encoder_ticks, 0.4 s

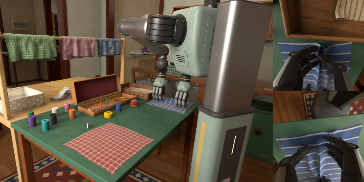R joints 91 13 -117 137 -70 -19 90, 255 -71 17, -1 1 -100, -51 86 1, 47, tips 0 -34 144, 23 33 146, 0 31 146, -23 34 146. L joints 96 9 -118 110 -64 -2 -50, 396 16 17, -1 2 -100, 51 -86 -2, 0, tips 0 5 142, 23 -11 145, 0 -12 145, -23 -6 145. Torso joints 714. Base. Camera -609 633 389, 88 -39 -27, -40 -92 4
3078,2198,717,3612,1252,1834,3071,47,0,-34,144,23,33,146,0,31,146,-23,34,146,3144,2147,711,3304,1323,2023,1480,0,0,5,142,23,-11,145,0,-12,145,-23,-6,145,714,0,0,2048

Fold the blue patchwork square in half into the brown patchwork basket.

3073,2204,714,3608,1260,1831,3058,18,0,-21,142,23,23,145,0,24,145,-23,23,145,3141,2147,709,3302,1327,2020,1477,0,0,1,140,23,-10,144,0,-7,144,-23,-5,144,714,0,0,2048
